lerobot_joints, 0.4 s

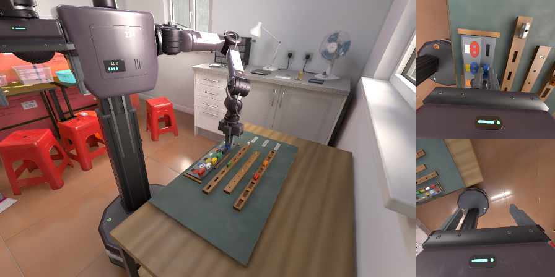R joints -10 138 37 123 -74 49 151, 371 -241 421, 0 0 -100, 0 -100 0, 110. L joints 85 79 -118 114 -60 -14 47, 336 358 51, 0 0 -100, 97 26 0, 11. Torso joints 732. Base. Camera 841 -243 536, -64 58 -50, 66 75 3
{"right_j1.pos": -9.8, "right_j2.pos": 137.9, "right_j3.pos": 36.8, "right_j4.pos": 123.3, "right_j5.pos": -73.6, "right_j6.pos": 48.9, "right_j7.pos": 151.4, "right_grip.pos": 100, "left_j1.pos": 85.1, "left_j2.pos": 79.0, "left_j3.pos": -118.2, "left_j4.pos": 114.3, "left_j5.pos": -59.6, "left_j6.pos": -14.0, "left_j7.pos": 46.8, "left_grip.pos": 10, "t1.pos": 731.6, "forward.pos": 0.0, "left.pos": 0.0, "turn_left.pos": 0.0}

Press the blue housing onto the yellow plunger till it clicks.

{"right_j1.pos": -9.9, "right_j2.pos": 138.3, "right_j3.pos": 36.8, "right_j4.pos": 122.8, "right_j5.pos": -73.6, "right_j6.pos": 49.2, "right_j7.pos": 151.1, "right_grip.pos": 100, "left_j1.pos": 84.9, "left_j2.pos": 79.0, "left_j3.pos": -117.8, "left_j4.pos": 114.1, "left_j5.pos": -59.8, "left_j6.pos": -13.7, "left_j7.pos": 46.7, "left_grip.pos": 0, "t1.pos": 730.0, "forward.pos": 0.0, "left.pos": 0.0, "turn_left.pos": 0.0}
